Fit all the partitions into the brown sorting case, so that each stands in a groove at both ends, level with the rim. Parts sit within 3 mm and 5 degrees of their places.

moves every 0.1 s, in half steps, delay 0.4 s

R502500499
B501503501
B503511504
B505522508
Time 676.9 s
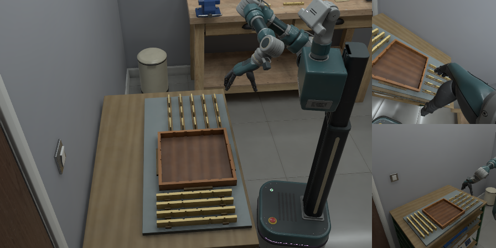C541 R551750589501600499401501514096t515488623i521606624m504606625r487607622l472604602e567697667

B508533513
B510543516
B512551519
B513556521
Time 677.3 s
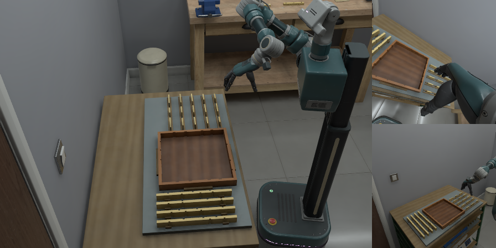C541 R551750586501600499401501513096t515488623i521606624m504606625r487607622l472604602e566697666

B514560522
B514562523
B514562523
B513559523
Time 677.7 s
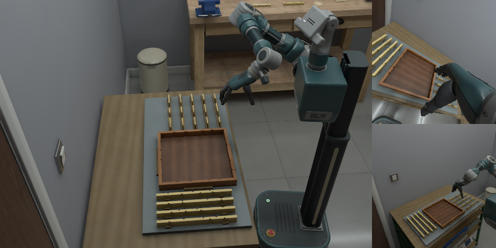C541 R545750562501600499400501508096t515488623i521606624m504606625r487607622l472604602e557697644

B512555521
B511550518
B510542515
B508533512
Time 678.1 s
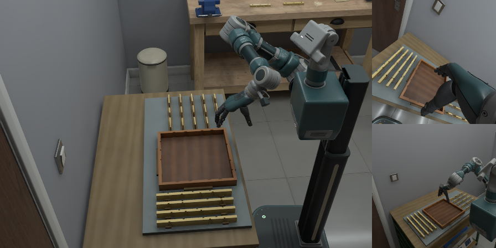C541 R539750529501600500400501501096t515488623i521606624m504606625r487607622l472604602e545697613

B506522509
B503512505
hold
hold
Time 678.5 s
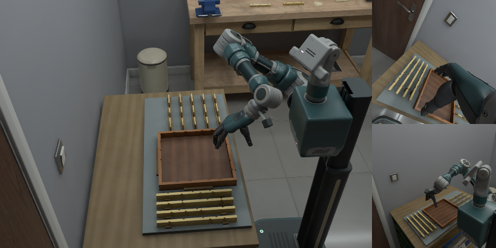C541 R536750503501600500400501496096t515488623i521606624m504606625r487607622l472604602e538697586

hold
hold
hold
hold
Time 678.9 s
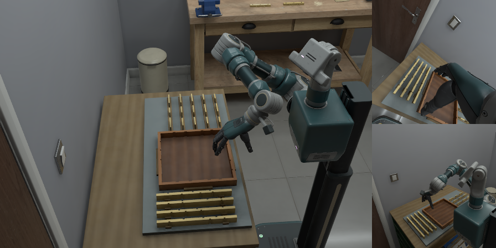C541 R535750498501600500400501495096t515488623i521606624m504606625r487607622l472604602e535697578

hold
hold
E498500
E482503
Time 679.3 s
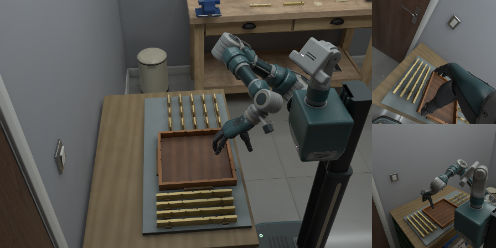C541 R535750498501600500400501495096t515488623i521606624m504606625r487607622l472604602e536697579

E453507
E419512
E394515
E386517
E397515
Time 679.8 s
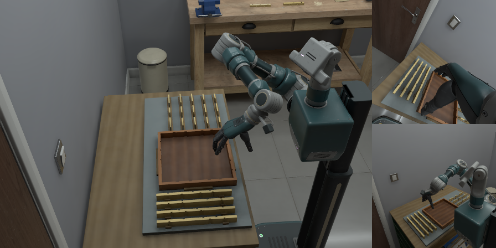C541 R535750498501600500400501495096t515488623i521606624m504606625r487607622l472604602e535697578

E425511
hold
hold
hold
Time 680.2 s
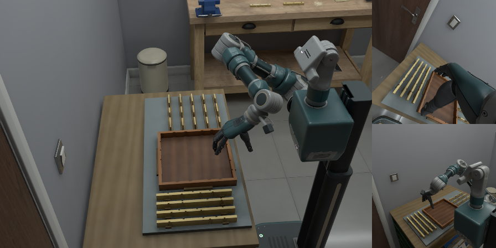C541 R535750498501600500400501495096t515488623i521606624m504606625r487607622l472604602e535697578

hold
hold
hold
hold
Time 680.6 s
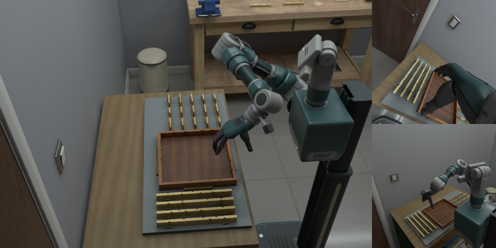C541 R535750498501600500400501495096t515488623i521606624m504606625r487607622l472604602e535697578

hold
Ri501500500r500492501l500499501
Ri502500500m501500500r500462496l502480507
Rm502500500r502437471l505448498
Ri502500500m502500500r502446450l507437471
Rr502473451l505458452
Rr501495473l502486464
Rl500500482
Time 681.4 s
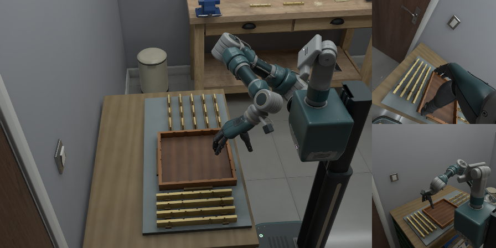C541 R535750498501600500400501495096t515488623i522605624m504606625r487593623l472599605e535697578

Rr500501497l500501496
Rt500505501i500492501m500494500l501501496
R501496498t500511501i500486501m500489500
Rt500511501i500486500m500488500
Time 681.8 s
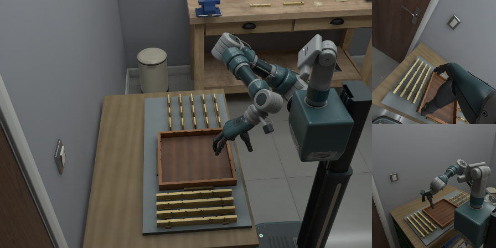C541 R535750498501600500400501495096t515488623i524605624m506606625r490540569l478538566e535697578

Rt500512500i500489500m500488500
Rt500512500i500488500m500488500
Rt500513500i500487500m500488500
Rt500513500i500488500m500488500
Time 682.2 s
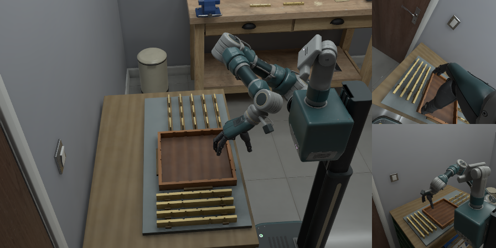C541 R535750498501600500400501495091t515493624i524597626m506601625r490541566l479539560e536697578

Rt500511500i500488500m500488500
R504500499t500510500i500495500m500488500
R505500497t500509500i500495500m500495500
Rt500503500i500497500m500495500
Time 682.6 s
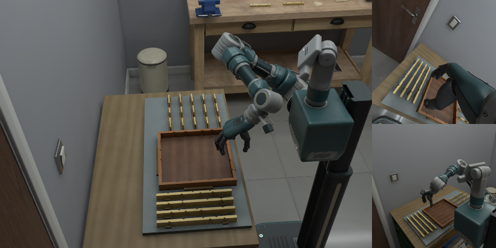C541 R535749498501600500400501495060t515508624i524581625m506585625r490541566l479539560e536697578

Rt500503500m500497500
Rm500498500
Rt500509498i499495499m500496498r500500498l500500498
R504498499t500501500i500499500m500499500r501500500l500499500
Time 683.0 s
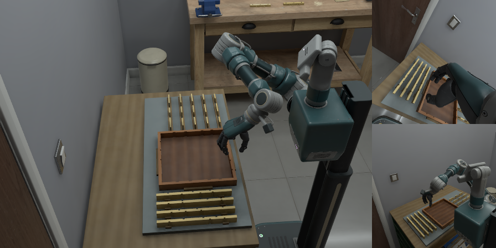C541 R536749498501600500400501495035t515521624i524571625m506572625r490541566l479539560e536697578

R504494499t500506499i500497499m500496499r500500499l500500499e500494502
R502484500t500498501i500503501m500501501r500500501l500500501e498484500
R501472498i500502500e498474500
R503462497e500464500
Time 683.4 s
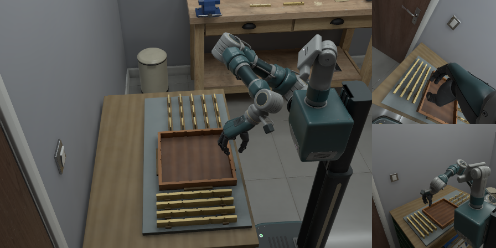C541 R536749498501600500400501495028t515525624i524567625m506569625r490541566l479539559e536697578

R503452497t500498500e502458501
R503448497t500499500e500458502
R502454500e500460502
R502460500e498462500
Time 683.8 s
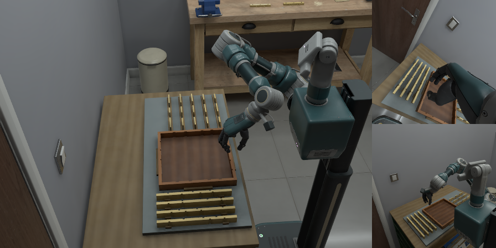C541 R536746498501600500400501495026t515527624i523568625m506567625r490540566l478539559e536694578

R501460498e498460500
R503458497e500458500
R503458497e500458500
R503458497e500460500
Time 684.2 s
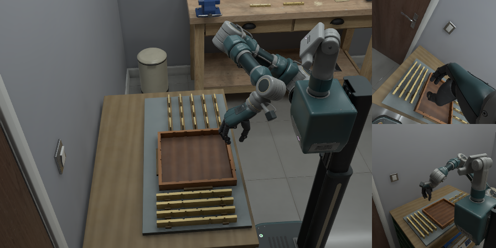C541 R536735498501600500400501494028t515525624i524568625m506568625r490540566l478539560e536684578

R503460497e498462500
R504460499e498462500
R502460500e498460500
R501458498e500458502
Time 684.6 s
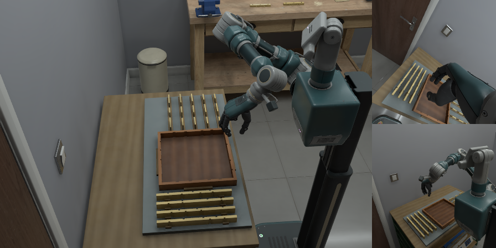C541 R536726498501600500400501495028t515525624i524568625m506568625r490540566l478539560e536675578

R503460497e500460500
R503460497e498462500
R503458497e498460500
R501458498e498460500
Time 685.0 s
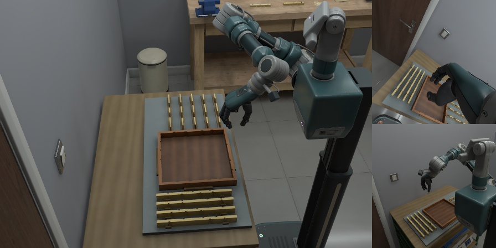C541 R536718498501600500400501495028t515525624i524568625m506568625r490540566l478539560e536666578

R502464500e498462500
R504474499e496468501
R503486497e498482499
hold
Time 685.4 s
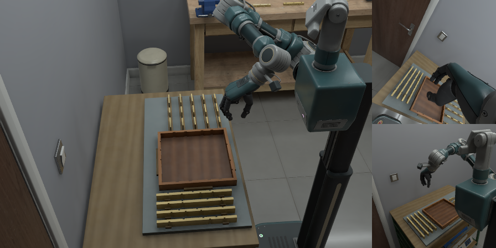C541 R536709498501600500400501495028t515525624i524568625m506568625r490540566l478539560e536657578

hold
hold
hold
hold
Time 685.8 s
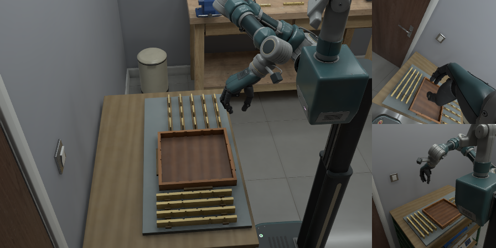C541 R536703498501600499400501495028t515525624i524568625m506568625r490540566l478539560e536650578

R505502497500500498500
R509508494498500492500
R514518490496500484500e492510502
R519528487494502477500e490514502
R526536481492502467500e488522501
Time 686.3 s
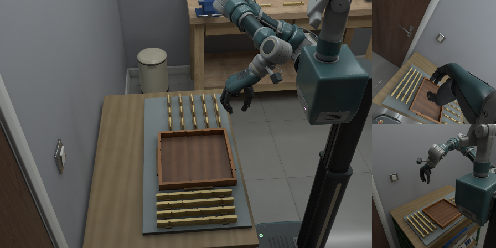C541 R536703498501600500400501495028t515525624i524568625m506568625r490540566l478539560e536650578

R535540477489504457500e484530502
R544540470487506450500e482536501
R551540464484510444500e478542502
R556536459482514437500e478546502
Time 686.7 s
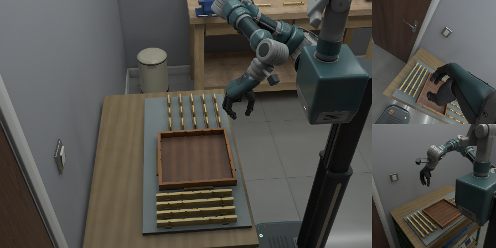C541 R539708496515599496401515495028t515525624i524568625m506568625r490540566l478539560e534653578

R558526452478518429500e478552502
R556514442476524423500e476560504
R545502435475532418500e478566502
R531490428476540413500e479572505
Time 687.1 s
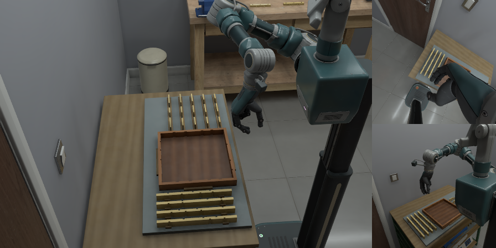C541 R550716488551585484414551497028t515525624i524568625m506568625r490540566l478539560e530660578

R509480423477550411500e481578507
R480478421479558408500e485580506
R446484419482564405500e488582503
R414498423488572404500
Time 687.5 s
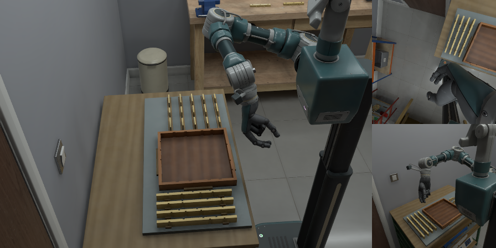C541 R561716475582539458456590497028t515525624i524568625m506568625r490540566l478539560e526672578

R384524433496578404500e497594505
R361560449502582404500e502582508
R348600469511584406500e507588504
R347642492519586406500e512594507
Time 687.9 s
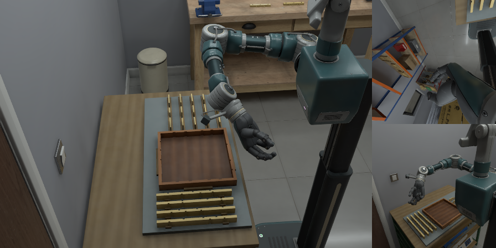C541 R553710456560478423521597488028t515525624i524568625m506568625r490540566l478539560e522688579

R361674515526586409500e517584508
R387694535532580414500
R419686546533572417500
R451658541530564424500e517554487
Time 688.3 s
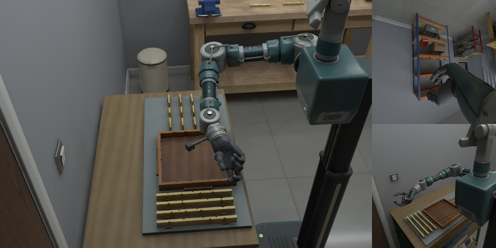C541 R519726447482466408566565463028t515525624i524568625m506568625r490540566l478539560e522707579

R476618529528556431500e515540478
R495580512522546434500e509524471
R510552499518538440500e506516466
R519538495516532442500e506514466
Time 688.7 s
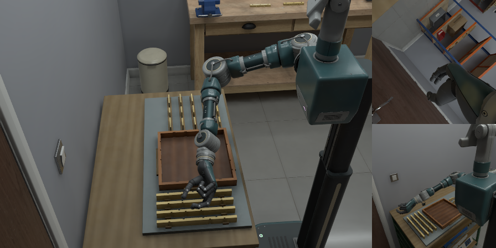C541 R495768456427515433568533434028t515525624i524568625m506568625r490540566l478539560e526724580

R524532498514530441500e507514469
R523532509513532439500e510518475
R516534523513536437500e514528484
R511538534513538437500e518534491
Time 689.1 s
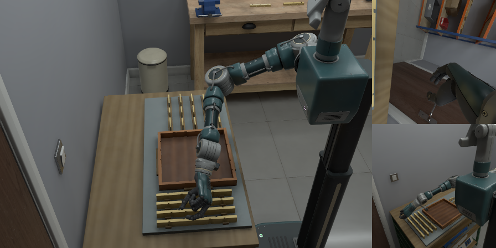C541 R494786460428559463554515417028t515525624i524568625m506568625r490540566l478539560e529731574

R505542542512538441500e520536499
R503538543508534450500e519534503
R504532540506528459500e516528506
R506526533506520467500e513522503
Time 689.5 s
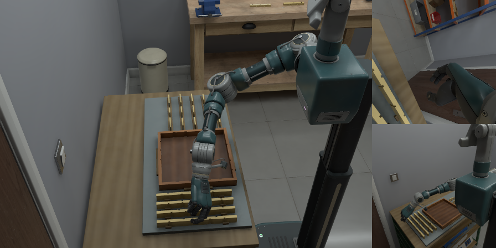C541 R499795464457589486536502407028t515525624i524568625m506568625r490540566l478539560e531735569

R506520523506514476500e510516499
R505512513504510484500e508510498
R505504505502506491500
hold
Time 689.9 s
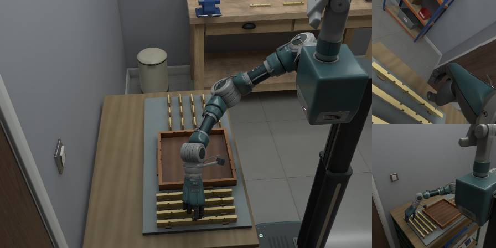C541 R501803473490599498513499401028t515525624i524568625m506568625r490540566l478539560e535743570

hold
R506516509499500502500
R510534516499502502500
R510548514500502502500
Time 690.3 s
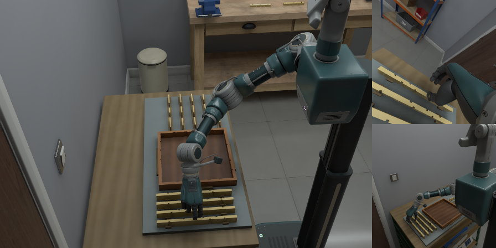C541 R503805476501600500506500400028t515525624i524568625m506568625r490540566l478539560e537745570

R505550505
R504534499
R501512498
hold
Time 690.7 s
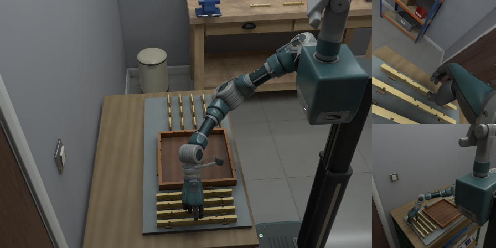C541 R504810478500600499505499400028t515525624i524568625m506568625r490540566l478539560e538747572

hold
hold
hold
hold
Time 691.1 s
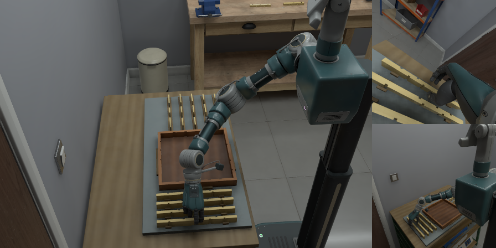C541 R504816479500600500505500400028t515525624i524568625m506568625r490540566l478539560e540750571

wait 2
R499516496t500505500i500496500m500495500
R496532493500498500500
R499530494t500505500i500496500m500495500
R500516498t500504500i500496500m500495500
R502506500t500504500i500496500m500495500
Rt500504500i500496500m500495500
Rt500504500i500496500m500495500
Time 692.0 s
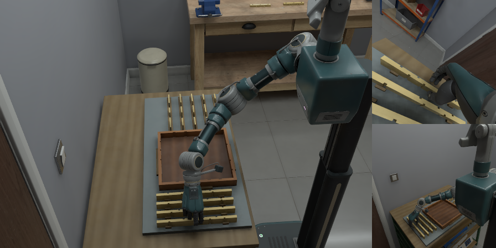C541 R503820478500600500506500400021t515529624i524565625m506565625r490540566l478539560e541751568

Rt500502500i500496500m500497500
Rt500500499i500496500m500500499
Rt500500499i500495500
Rt500507498i500499499m500496498
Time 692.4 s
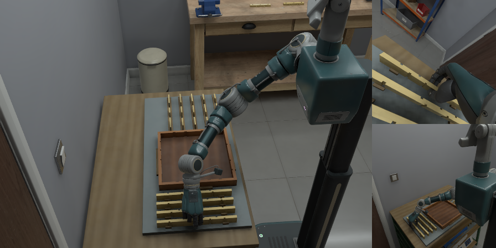C541 R503822478500600500506500400012t515533624i524561625m506559626r490540566l478539560e542751567

Rt501515496i499496498m500492498r500500497l501500498
Rt502522493i498493497m500490496
Rt502521493i498491497m499490496r500500497l501500497
R502494500m499489495r500500497l501500497
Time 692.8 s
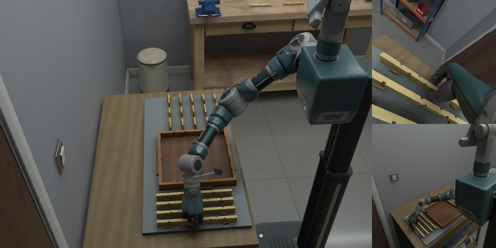C541 R503822478500600500506500400010t515532624i524557626m506558625r490540566l478539560e542751567

R502472500i498491496
R503446503500498500500r500500497l500500498
R505426521502488501500r500500497l500500498e474470537
R508422547504474501500e472464551
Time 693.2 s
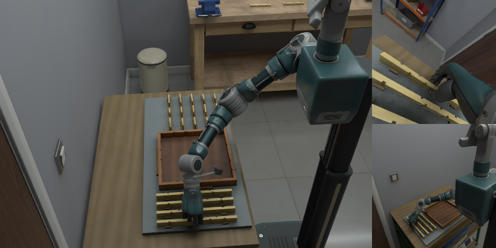C541 R503822478500600500506500400007t515535624i524557625m507557625r490540563l479539557e542751567

R512448579507458502500r500501497l500501498e482470558
R517482601509446504500e493480560
R518498611510442506500e497484561
R518500613508440506500r500501499l500501499e499484560
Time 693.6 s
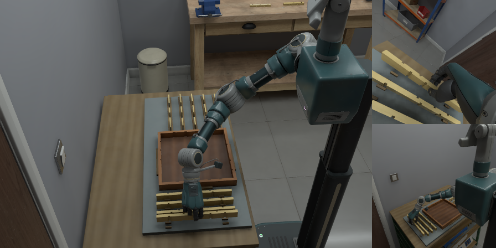C541 R503812480499600500510501400007t515535624i523557625m506557626r490540560l479539554e539748572

R519502613508440506500
R520502612508440506500
R520502612508438508500m499489494r499501499l500501499
R518502613506438509500
